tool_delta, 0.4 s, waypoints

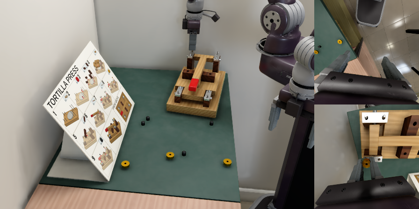R 146 590 1326, -1 100 0, -10 0 -100, 23. L 343 545 677, 0 100 0, 73 0 -68, 94. Base. Camera 1602, 0 56 83, 100 1 0

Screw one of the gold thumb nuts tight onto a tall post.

R501500511500500500477 L500500500500500500500 B500500500
